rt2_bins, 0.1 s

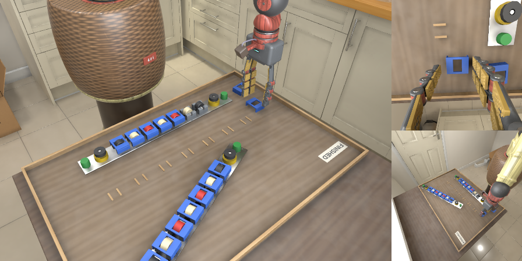R 600 50 56, -1 0 -100, -97 24 0, 59. Base. Camera 940 -641 599, -48 57 -67, 78 63 -2

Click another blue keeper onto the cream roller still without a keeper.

0 128 128 124 128 128 128 141 128 128 128
